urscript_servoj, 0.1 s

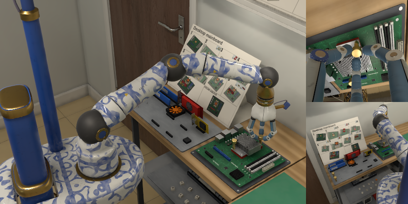R joints -18 67 -61 58 55 80 94, 663 -73 76, 0 -1 -100, -57 -82 1, 22, tips 0 -18 146, 16 11 145, -17 8 146. Torso joints 537. Base. Camera -156 -1246 1212, 27 77 -57, 94 -35 -4
servoj([-0.3157, 1.1718, -1.0677, 1.0119, 0.9534, 1.3969, 1.6353])
rq_move(216)
set_thumb([0.000, -0.018, 0.146])
set_index([0.016, 0.011, 0.145])
set_middle([-0.017, 0.008, 0.146])
set_torso([0.537])
set_base([0.000, 0.000, 0.0000])

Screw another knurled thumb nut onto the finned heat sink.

servoj([-0.3065, 1.1474, -1.0209, 1.0199, 0.9079, 1.3727, 1.1668])
rq_move(218)
set_thumb([0.000, -0.017, 0.146])
set_index([0.015, 0.011, 0.146])
set_base([0.000, 0.000, 0.0002])
